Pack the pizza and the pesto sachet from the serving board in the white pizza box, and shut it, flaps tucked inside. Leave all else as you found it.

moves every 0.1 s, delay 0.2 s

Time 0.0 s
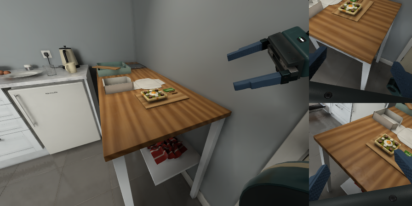C528 R551514323420545541522459589110e621559287 L434515285552550570573517433110e375553225 E477529

hold
R500498500 L500498500
R500493500e500493500 L500493500e500493500
R500486500e500486500 L500486500e500486499
R500480500e500480500 L500480500e500480500
R500476500e501475500 L500476500e500477502
R500475500e501475500 L500476500e500476502
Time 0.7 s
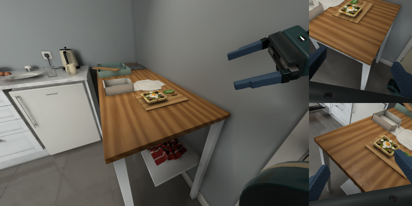C528 R551513323420545541522459589110e621558287 L434514285552550570573518433110e375552225 E477529

R500477500e500478500 L500477500e500478501
R500479500e500479500 L500478500e500479500
R500480500e500480500 L500480500e500480500
R500481500e500481500 L500481500e500481500
R500481500e500481500 L500481500e500481500
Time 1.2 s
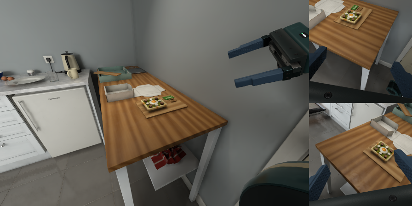C528 R551512323420545541522459589110e621557287 L434513285552550569573517433110e375551226 E477529

R500482500e500482500 L500481500e500481499
R500481500e500481500 L500481500e500481499
R500480500e500481500 L500481500e500481500
R500481500e500481500 L500481500e500481500
R500484500e499484500 L500483500e500483499
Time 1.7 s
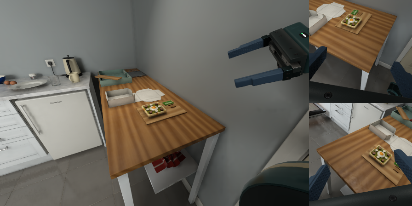C528 R551512323420545541522459589110e621557287 L434513285552550569573517433110e375551226 E477529

R500489500e498490500 L500489500e500488496
R500495500
hold
hold
hold
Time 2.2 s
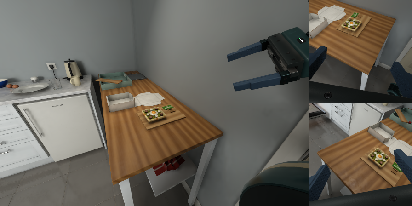C528 R551514323420545541522459589110e620559287 L434515285552550570573517434110e375553225 E477529

hold
L500499500 E502501
E519509
E547522
E573535
E584540
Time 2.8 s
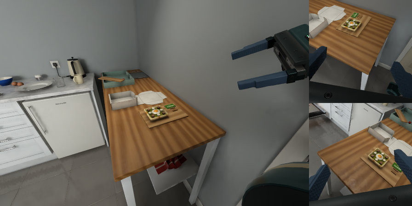C530 R558513320423545546529459587110e625558278 L439514290557550566568517428110e376552235 E481531

E571534
hold
hold
hold
hold
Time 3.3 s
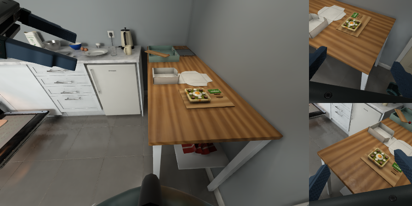C539 R586509299442545568555459573110e636554239 L463510309575550544541517410110e386548277 E499540

hold
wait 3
B500502498
B500505495
B500508491
B500510488
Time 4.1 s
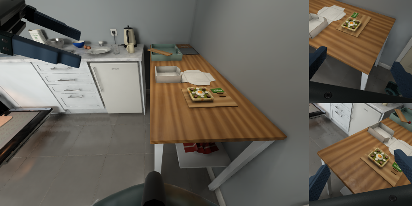C539 R587509299443545569556459573110e636554238 L464510310575550543540517410110e386548278 E500540

B499512486
B499515483
B500518480
B500520478
B500522475
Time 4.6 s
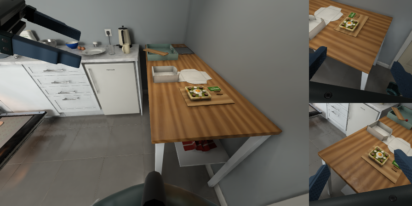C539 R587509299443545569556459573110e636554238 L464510310575550543540518410110e386548278 E500540

B499525472
B499527470
B500528468
B500530466
B500532464
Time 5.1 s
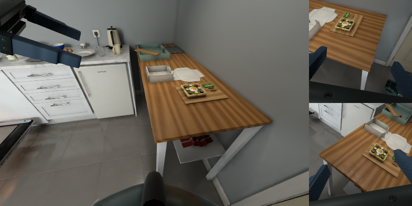C539 R587509299443545569556459572110e636554238 L464510310575550543540518410110e386548278 E500540

B500534462
B500535461
B500536460
B500537458
B500538457
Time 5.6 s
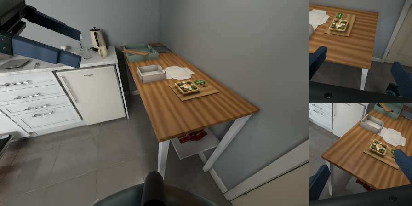C539 R587509299443545569556459572110e636554238 L464510310575550543540517410110e386548278 E500540

B500538457
B500539456
B500539456
B500539456
B500539456
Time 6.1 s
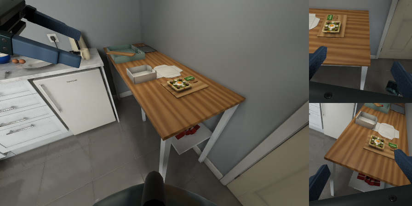C539 R587509299443545569556459572110e636554238 L464510310575550543540517410110e386548278 E500540

B500539456
B500539456
B500539457
B500537459
B500536460
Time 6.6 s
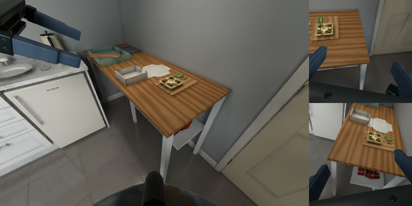C539 R587508299443545569556459572110e636554238 L464510310575550543540517410110e386548278 E500540

B500535460
B500533462
B500532464
B500530466
B499528468
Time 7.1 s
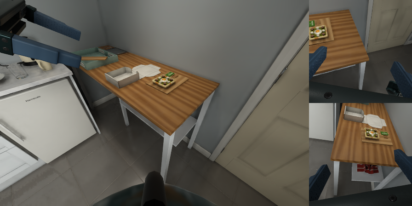C539 R587509299443545569556459572110e636554238 L464510310575550543540517410110e386548278 E500540

B499527470
B500525472
B500522475
B500520477
B499518480
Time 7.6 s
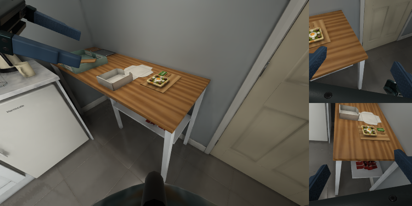C539 R587508299443545569556459572110e636554238 L464510310575550543540517410110e387548278 E500540

B499515483
B500512486
B500510489
B500508491
B500505494
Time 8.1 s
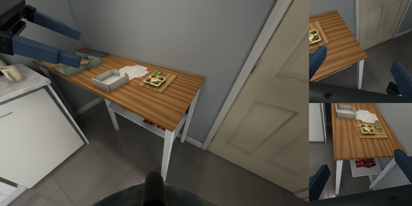C539 R587509299443545569556459573110e636554238 L464510310575550543540517410110e386548278 E500540

hold
B500501499
B501503499
B503506498
B505508496
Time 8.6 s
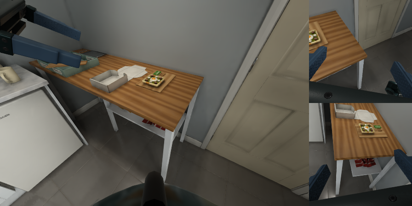C539 R587509299443545569556459573110e636554238 L464510310575550543540518410110e386548278 E500540

B506510494
B507512493
B508515492
B510517491
B511519490
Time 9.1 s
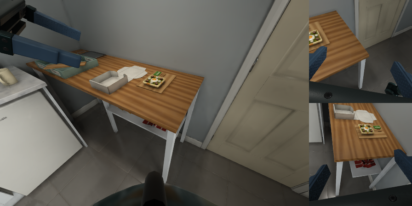C539 R587509299443545569556459573110e636554238 L464510310575550543540518410110e386548278 E500540

B512521489
B513523488
B515525487
B516527486
B517529485
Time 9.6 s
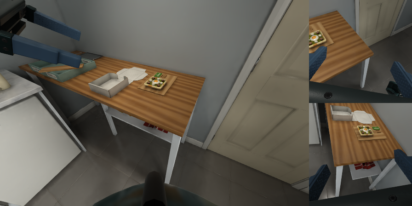C539 R587509299443545569556459572110e636554238 L464510310575550543540518410110e386548278 E500540

B517530484
B518531483
B519533482
B520534482
B521535481
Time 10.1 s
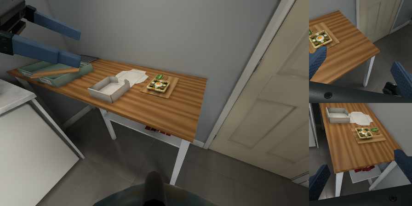C539 R587509299443545569556459572110e636554238 L464510310575550543540518410110e386548278 E500540

B521536481
B522537480
B522538480
B523539480
B523539480
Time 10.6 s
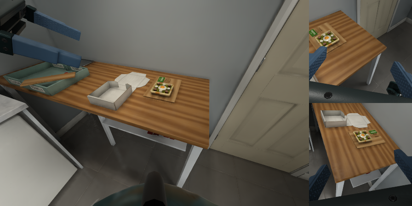C539 R587509299443545569556459572110e636554238 L464510310575550543540517410110e386548278 E500540

B523539479
B523539479
B523539479
B523539479
B523539479
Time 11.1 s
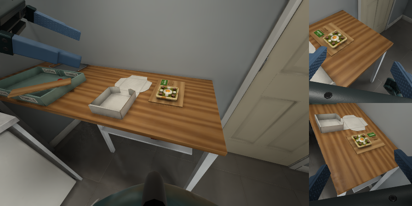C539 R587509299443545569556459572110e636554238 L464510310575550543540518410110e386548278 E500540

B523538479
B522537480
B522537480
B521537481
B521535482
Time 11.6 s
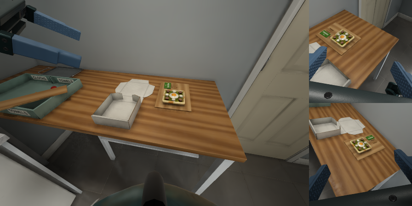C539 R587509299443545569556459572110e636554238 L464510310575550543540517410110e386548278 E500540

B520534482
B519533482
B518531483
B518530484
B517528485
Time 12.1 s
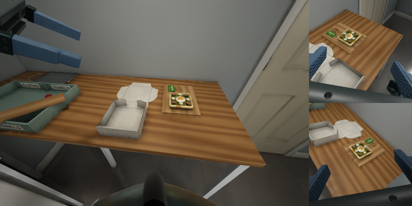C539 R587508299443545569556459572110e636554238 L464510310575550543540517410110e387548278 E500540

B515527486
B514525487
B513523488
B512521489
B511519490
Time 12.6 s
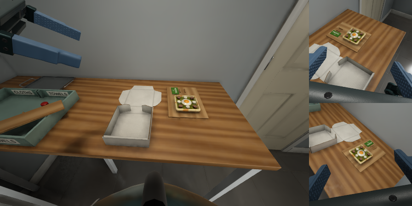C539 R587508299443545569556459572110e636554238 L464510310575550543540517410110e386548278 E500540

B510516491
B509514492
B507512494
B505510495
B504508496
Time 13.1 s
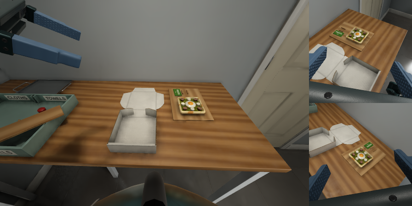C539 R587509299443545569556459573110e636554238 L464510310575550543540517410110e386548278 E500540

B503506497
hold
hold
hold
hold
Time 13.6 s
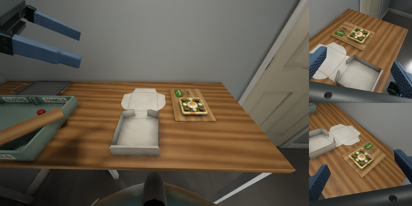C539 R587509299443545569556459573110e636554238 L464510310575550543540517410110e386548278 E500540

hold
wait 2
R500501502499500501500
R500501504498501502500
R501502505498501502500e499501505
R501503507497501503500e499503506
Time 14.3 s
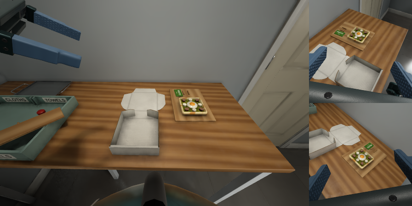C539 R587509300443545568556461573110e636554238 L464510310575550543540517410110e386548278 E500540

R501504509496501504500e499503506
R500505511496502505500e499503505
R499506512495502506500e498503508
R499507514494502506500e498503509
R499508517493502506500e498502510
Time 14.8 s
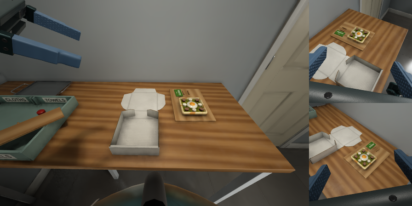C539 R587511305441545567561472574110e635555241 L464510310575550543540518410110e386548278 E500540

R498509518492502506500e498502511
R496510519491503506500e498502512
R495511520491503507500e497502513
R494512522491503507500e496502515
R492513523490503506500e496500516
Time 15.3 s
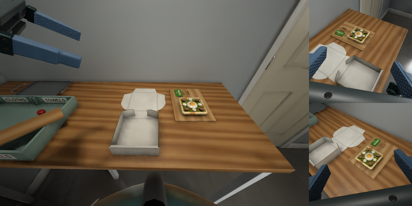C539 R585517315439549562567491574110e634556248 L464510310575550543540518410110e386548278 E500540

R490514523489503505500e496500517
R489515524489504504500e496498517
R488516524489504504500e496497516
R486517524489504503500e495495518
R485517523489505502500e495494518
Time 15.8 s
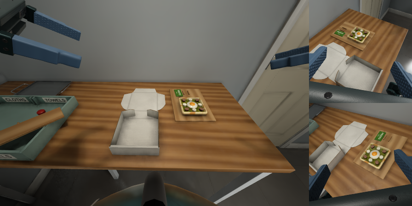C539 R580525328438555555572513568110e632555257 L464510310575550544540518410110e386548278 E500540

R484518523488505501500e495492518
R485519522489505499500e495491517
R485519522489506498500e494490518
R486519520490507498500e495489515
R487519519491507497500e495488514
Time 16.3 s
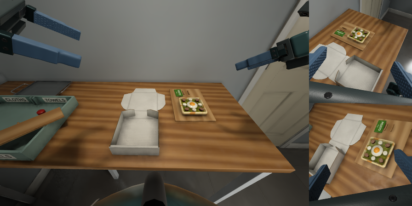C539 R571535340443567548578526556110e628551267 L464510310575550543540517410110e386548278 E500540

R489520518491507495500e495486514
R492519517491508494500e495486513
R494518516492508494500e495485512
R497517514494508494500e495484511
R500516514495509493500e495484510
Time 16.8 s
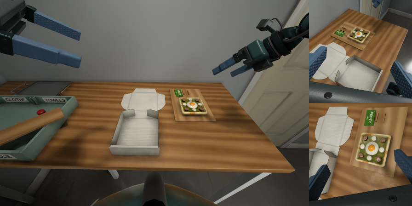C539 R566546350456579543588527540110e625543274 L464510310575550543540518410110e386548278 E500540

R501515513495509493500e495484509
R504514512496509492500e496485507
R506512510497508492500e496486506 Le499501499
R508511509498508493500e496487505
R509509509498508493500e497485503
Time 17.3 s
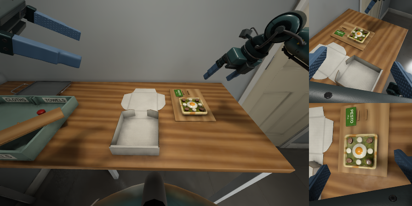C539 R568554356475587542596517522110e623535279 L464510310575550543540517410110e386548278 E500540

R510507508499508494500e497486503
R510506507499507494500e497490503
R510505506499506494500e498490501
R509503505500506495500e498491501
R508502504500505496500e499493500
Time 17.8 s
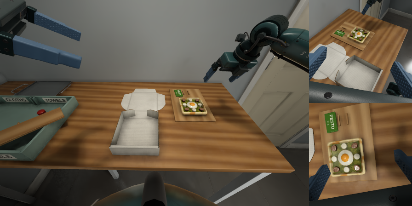C539 R573559361492591542600505508110e621528281 L464510310575550544540518410110e386548278 E500540

R507502503500503497500e499493500
R506501502500503498500
R503500501
R501500501
hold
